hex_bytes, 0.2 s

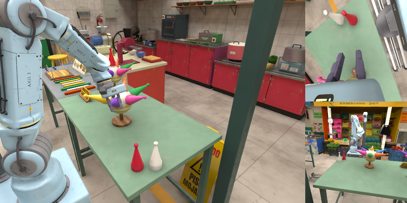R -170 365 677, 30 91 -30, -90 16 -41, 30. Camera 1421, 0 44 90, 100 1 0

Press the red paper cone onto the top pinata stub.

9C478E9F078B7BF5D5966
